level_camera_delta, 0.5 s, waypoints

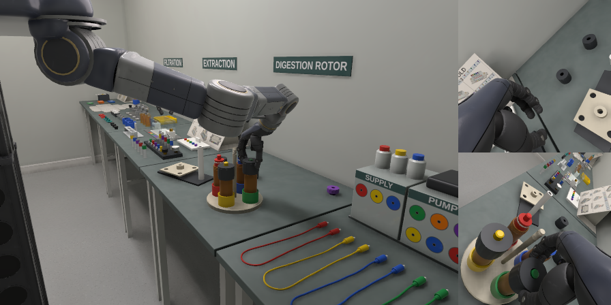R 66 316 947, -1 100 0, -57 -1 82, 49, tips 15 15 124, 24 78 125, 7 79 125, -10 41 66, -22 39 60. L -266 213 1312, 0 100 0, -93 0 -36, 23, tips 15 -28 124, 24 -66 125, 6 -66 125, -10 -40 66, -22 -39 60. Base. Camera 1245, 0 29 96, 100 1 0

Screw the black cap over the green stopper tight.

R500508500499522499480t503541487i498480496m499482495r500500497l501500497 L499500500500500500499t500500500i500501500m500500500r500500500l500500500 B500500500
